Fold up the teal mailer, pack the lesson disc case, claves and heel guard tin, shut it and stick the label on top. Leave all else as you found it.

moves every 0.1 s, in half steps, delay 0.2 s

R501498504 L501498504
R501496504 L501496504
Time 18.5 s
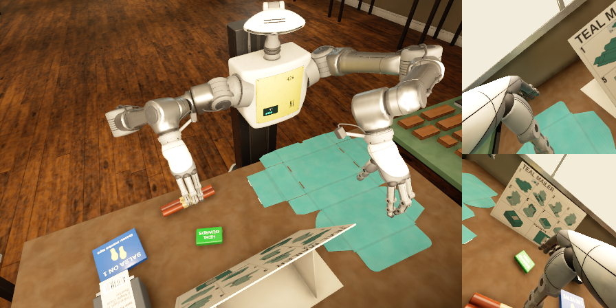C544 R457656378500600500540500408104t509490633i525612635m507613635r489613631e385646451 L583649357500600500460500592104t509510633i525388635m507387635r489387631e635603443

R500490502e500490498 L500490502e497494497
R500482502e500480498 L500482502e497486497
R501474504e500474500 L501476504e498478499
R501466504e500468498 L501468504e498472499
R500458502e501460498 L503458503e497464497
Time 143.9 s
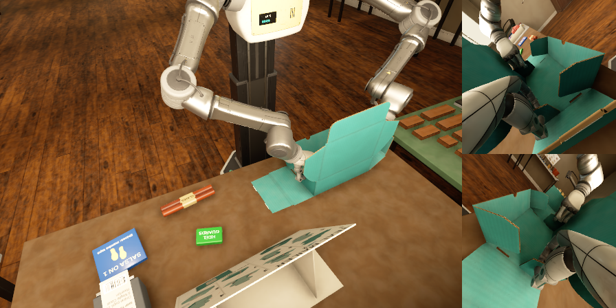C544 R553688405508598484591500541000t518542621i520556622m507549568r489546560e452600425 L609686432508599485590500543001t517463622i519438624m507453580r489457572e667598517

Rt502523490 Lt501496501i500501500
Rt502523490 Lt501496500
Rt502523490 Lt501496500i500499499
Rt502523490 L500502500498500500500t500499500i500502499
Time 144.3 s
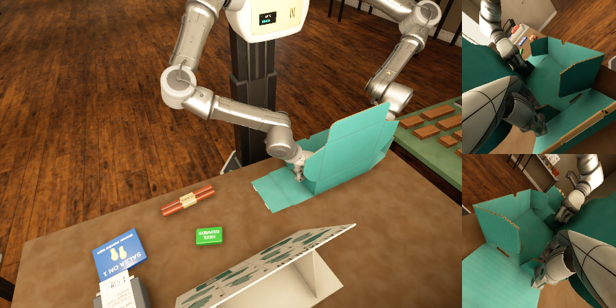C544 R552688405508598484591500541000t518542621i520556622m507549568r489546560e452600425 L609686432508599485590500543000t518458622i519440624m507453580r489457572e667598517

Rt502523490 L500508500t501492497i502511495m500500498r500500498
Rt502523490 L500512500t502484492i504519490m500500496r500500497
Rt502523490 L502516500t503478488i505522486r500500497
Rt502523490 L502516501t502478489m500500497r500500497
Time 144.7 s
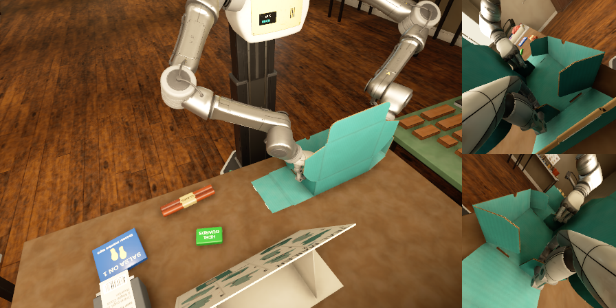C544 R552688405508598484591500541000t518542621i520556622m507549568r489546560e452600425 L609687432507598484590500543000t519456622i519442623m507453579r489457571e667599517

Rt502523490 Lt502478490m500500497r500500497
Rt502523490 Lt502478490m500500497r500500497
Rt502523490 Lt502478490i504520488m500500497r500500497
Rt502523490 Lt502478490m500500497r500499497
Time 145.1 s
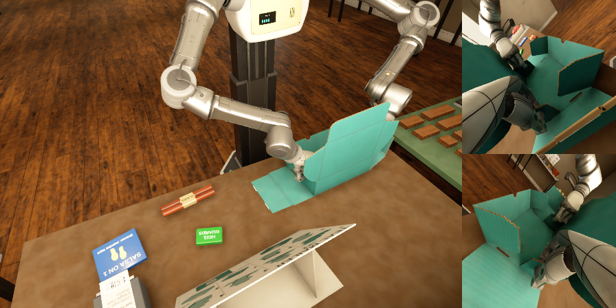C544 R552688405508598483591500541000t518542621i520556622m507549568r489546560e452600425 L609687431507598483590501543000t519456621i520443622m507453574r489457566e667599517

R498516500t501512496i502489494 Lt502478490m500500497r500499497
R498510500t500501500i500499500 Lt502478490m500500497r500499497
R498506500t500499500i500501500 Lt502478490m500500497
R498500500 Lt502478490i504521487m500499498r500499498
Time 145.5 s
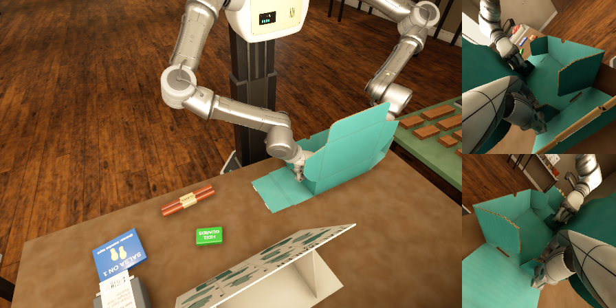C544 R552688405508598484591500542000t518542621i520556622m507549568r489546560e452600425 L609687431507598483590501543000t519456621i520442623m507453570r489456563e667599517

R498494500t500499500i500501500 Lt502478490m500499498
R498492500t500498500 Lt502478490r500498499
R500492502493500497500t499495500i499504499r500500501 Lt502478490
R505492505479502491500t498491501i498511500m500499505r500498505 Lt502478490
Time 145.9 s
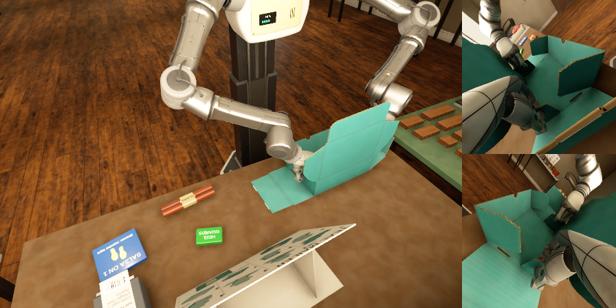C544 R552687405507598484591500542000t518541621i519559623m507549568r489546560e452600425 L609687431507598484590501544000t519456621i520443622m507452568r489454561e667599517

R506494507468502485500t498488501i498516500m500499506r500499506 Lt502478490
R506494509463502484500t498487501i498515501m500500506r500499506 Lt502478490
R509494510463500484500m499500506r500499506 Lt502478490
R513496511465500484500m499499506 Lt502478490
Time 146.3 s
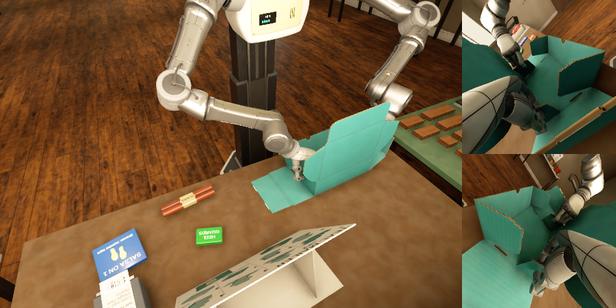C544 R553686405515593465591500541017t516529622i517574623m507548574r489545566e445607432 L609687431507598484590501543000t519456621i520443622m507452568r489453560e667599517

R522496515472500488500r500499504 Lt502478490
R534498521484498494500m500499503 Lt502478490
R544500520495496497500 Lt502478490
R549500515500494498500 Lt502478490
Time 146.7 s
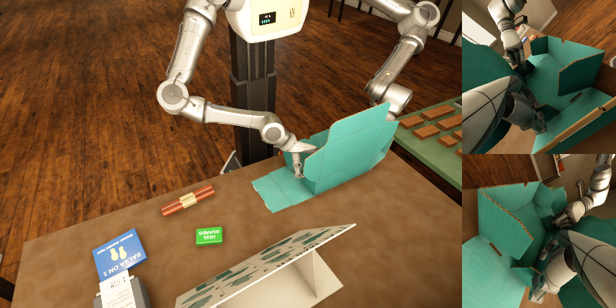C544 R558684408523583449591500541025t515522622i517578623m506547580r489544571e443620442 L609687431507598484590501543000t519456621i520443623m507452568r489453560e667599517

R551500506500492500500t500503500 Lt502478490
R550498496500492500500 Lt502478490
R548498487500492500500 Lt502478490
R544498477500492500500 Lt502478490
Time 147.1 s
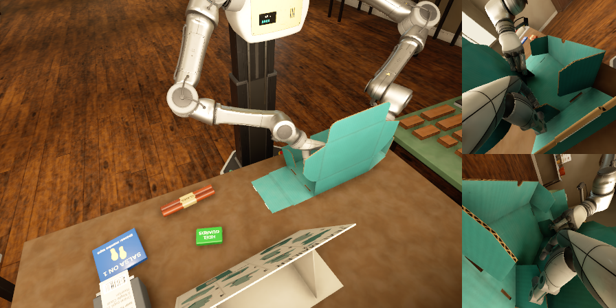C544 R569684409526583450589500546023t515523622i517578623m507547580r489544571e452620439 L609687431507598484590501543000t519456621i520443622m507452568r489453560e667599517

R532498478 Lt502478490
Lt502478490
R502500500 Lt502478490
Rt500501499 Lt502478490
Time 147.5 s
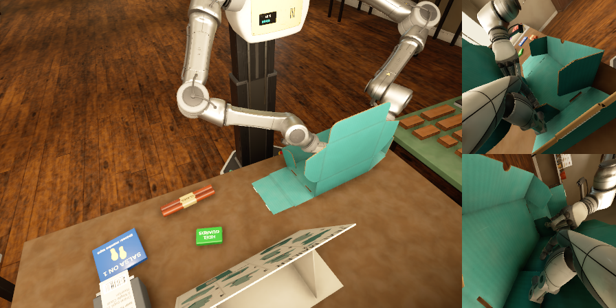C544 R575684405527583451587500549022t515524622i517578623m507547580r489544571e459618435 L609687431507598484590501543000t519456621i520442622m507452568r489453560e667599517

R500500500 Lt502478490
Lt502478490
R487496507t500499500 Lt502478490
R463492519500506500500 Lt502478490
R446484523500508500500 Lt502478490
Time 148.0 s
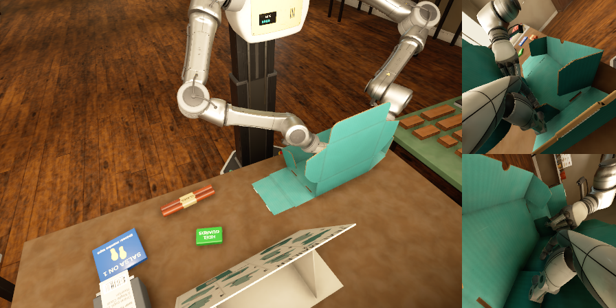C544 R575684406527583451587500549021t516525621i517578623m507547580r489544571e459618435 L609687431507598484590501544000t519456621i520442622m507452568r489453560e667599517

R445472521500508498500 Lt502478490
R449462512500508498500 Lt502478490
R456452506500506498500 Lt502478490
R458454512502506491500 Lt502478490
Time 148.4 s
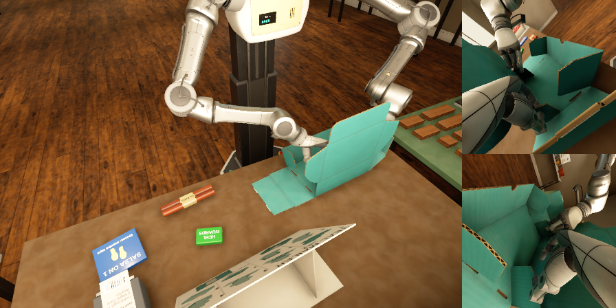C544 R563678410525583450590499543022t515524622i517578623m507547580r489544571e446619440 L609687431507598484590501544000t519456621i520443623m507452568r489453560e667599517

R453468528504504481500 Lt502478490
R448480539506504472500 Lt502478490
R445486544505504468500 Lt502478490
R447492545505504468500 Lt502478490
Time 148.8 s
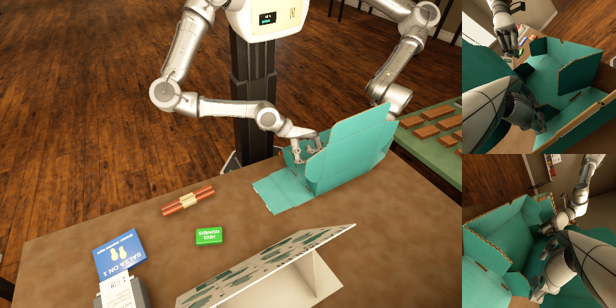C544 R553671415533580451591487540022t515524622i517578623m507547580r489544572e431618448 L609687431507598484590501544000t519456621i520443622m507452568r489453560e667599517

R448496547505504470500 Lt502478490
R456510541505502476500 Lt502478490
R473534533503502485500 Lt502478490
R489548515 Lt502478490
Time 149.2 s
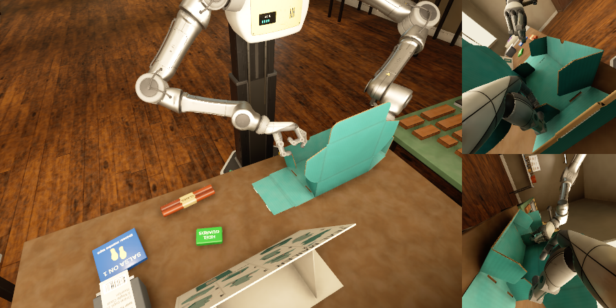C544 R543670424548574453587467537022t515524622i517578623m507547580r489544572e417620464 L609687431507598484590501544000t519456621i520443623m507452568r489453560e667599517

R501544498500500498500 Lt502478490
R509534486 Lt502478490
R508526484 Lt502478490
R506516490 Lt502478490
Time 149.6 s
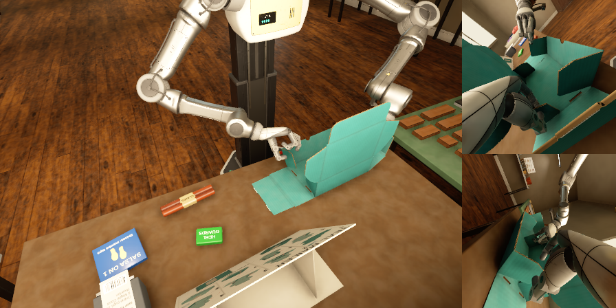C544 R542679424550573453586464537022t515524622i517578623m507547580r489544572e419624467 L609687431507598484590501544000t519456621i520443622m507452568r489453560e667599517

Lt502478490
R500502502 Lt502478490
Lt502478490
Lt502478490
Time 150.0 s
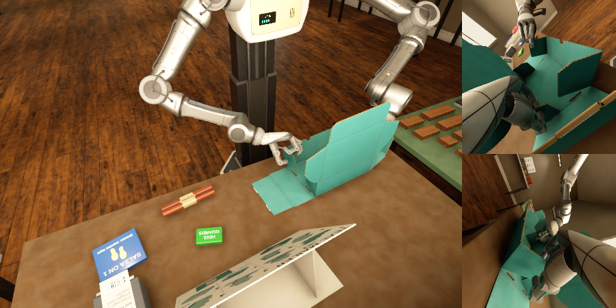C544 R543680423550573453586464537022t515524622i517578623m507547580r489544572e420624466 L609687431507598484590500544000t519456621i520443622m507452568r489453560e667599517

Rt500503500i500497500 Lt502478490
Rt501504500i501495500 Lt502478490
Lt502478490
Rt501504500i501496500 Lt502478490
Rt500504500i500496500 Lt502478490
Ri500496500 Lt502478490
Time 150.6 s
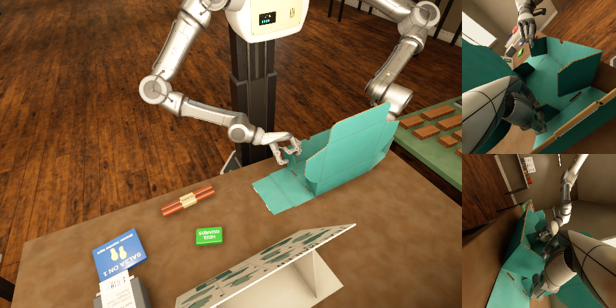C544 R543680423550573453586464537016t516528622i518573623m507547580r489544572e420624466 L609687431507598484590500543000t519456621i520443622m507452568r489453560e667599517

Rt500504500i500496500 Lt502478490
Rt500504500i500495500 Lt502478490
Lt502478490
Rt501504500i501495500 Lt502478490
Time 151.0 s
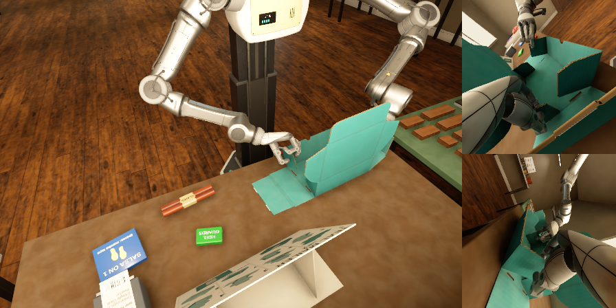C544 R543680423550573453586464537009t517533622i518569624m507547580r489544572e420624466 L609687431507598484590500543000t519456621i520443622m507452568r489453560e667599517

Ri501495500 Lt502478490
Rt501504501i501495500 Lt502478490
Rt500503501i500495500 Lt502478490
Rt500504500i500495500 Lt502478490
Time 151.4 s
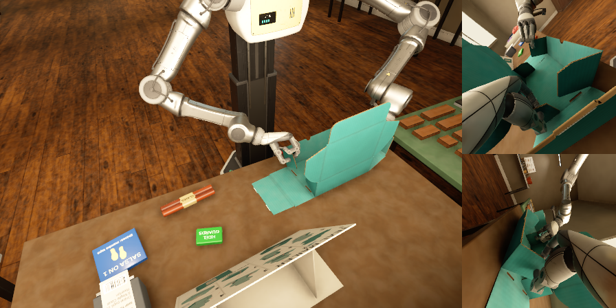C544 R543680423550573453586464537002t517537622i519563624m507547580r489544572e420624466 L609687431507598484590500543000t519456621i520443622m507452568r489453560e667599517

Rt501505500i500495500 Lt502478490
Rt501505500i501495500 Lt502478490
Rt501505500 Lt502478490
Rt500506497i501493496m500500499r500500499 Lt502478490
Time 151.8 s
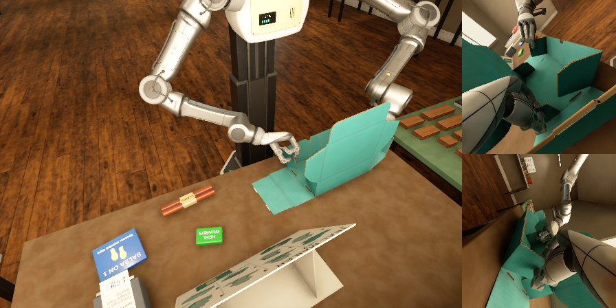C544 R543681423550573453586464537000t518541623i519559624m507547580r489544572e420624466 L609687431507598484590500543000t519456621i520443622m507452568r489453560e667599517

Rt501512494i502486491m500500497r500500497 Lt502478490
Rt501515492i503484489m500500496 Lt502478490
R502500500t501512494i501487492r500500497 Lt502478490
R501500498t501511496i497489494m500500497r500500497 Lt502478490
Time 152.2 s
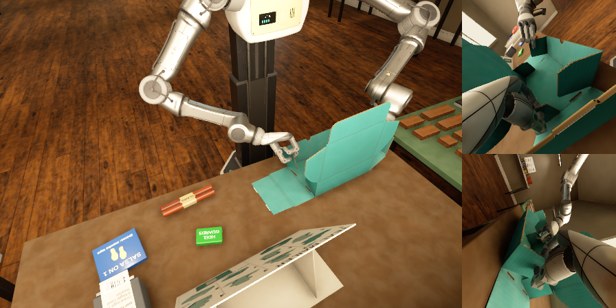C544 R543681423550573453586464537000t518543622i525557624m507547577r489544569e420624466 L609687431507598484590500543000t519456621i520443622m507452568r489453560e667599517

R501500498t501509497i500491495m500500497r500500497 Lt502478490
R501500498t502512496i502490495m500500497r500500497 Lt502478490
R503500495502498500500t502514495i501487493m500500497r500501497 Lt502478490
Rt502516493i501486491m500500497r500501497 Lt502478490
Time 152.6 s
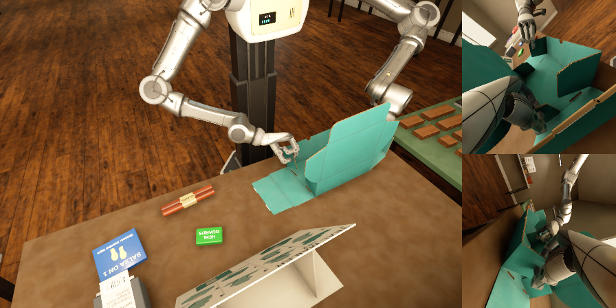C544 R543681423550573453586465537000t518542622i521557624m507547574r489544566e420624466 L609687431507598484590500543000t519456621i520443622m507452568r489453560e667599517

R503498495t502510496i500490494m500500497r500501497 Lt502478490
R501500498t502509496m500500497r500501497 Lt502478490
R501500498t502508497i499491495m500501497 Lt502478490
Rt502509497r500501499 Lt502478490
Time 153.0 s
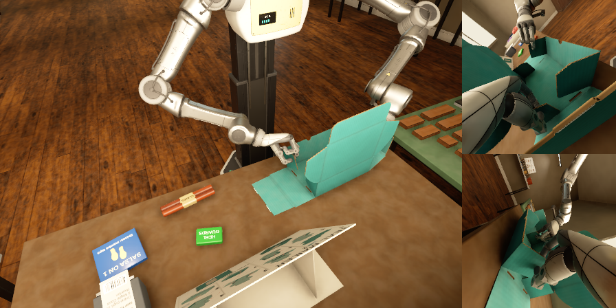C544 R543681422550573454586464537000t518542622i522557624m507547570r489545562e421623464 L609687431507598484590500543000t519456621i520443622m507452568r489453560e667599517

Rt502512496i501489494m500502499r500501499 Lt502478490
Rt503514494i503487492 Lt502478490
Rt503516493i503486491 Lt502478490
Rt503517492i503484489 Lt502478490
R504498499504498501500t503519491i504482488 Lt502478490
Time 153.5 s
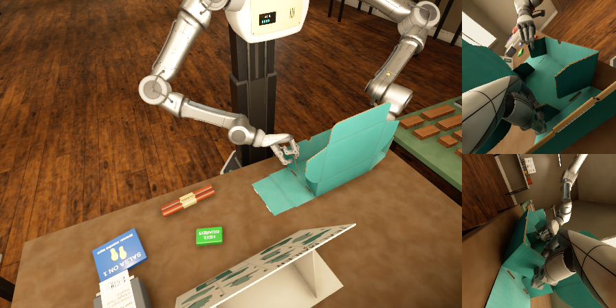C544 R543681421550573454586464537000t518542622i519557624m507549568r489546560e421623463 L609687431507598484590500544000t519456621i520443622m507452568r489453560e667599517

R507500494511498504500i504482489 Lt502478490
R509504487518500508500 Lt502478490
R510506483525500510500 Lt502478490
R514508482530500513500 Lt502478490
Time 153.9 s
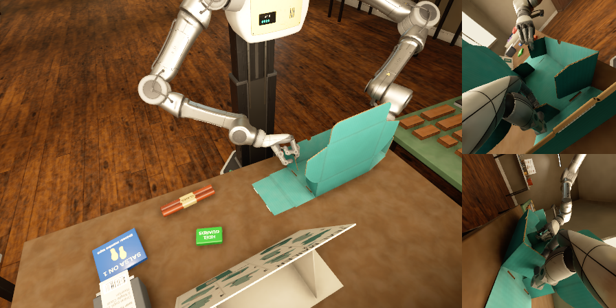C544 R544682421549576458586465536000t518542622i520557624m507549568r489546560e422619457 L609687431507598484590500544000t519456621i520443622m507452568r489453560e667599517

R516510482532500515500 Lt502478490
R514512482532500515500 Lt502478490
R515514484532500515500 Lt502478490
R515514486532500515500 Lt502478490
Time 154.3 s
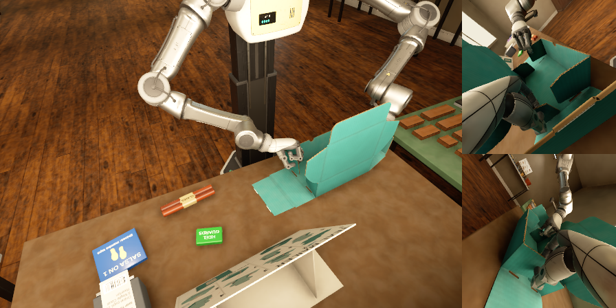C544 R546684418540588475590467529000t518542622i520557624m507549568r489546560e430607440 L609687431508598484590500544000t519456621i520443622m507452568r489453560e667599517

R514514489530500513500 Lt502478490
R512512491525500510500 Lt502478490i504520487
R508510492521502509500e585430441 Lt502478490
R506508492514502507500e574444458 Lt502478490e496500491
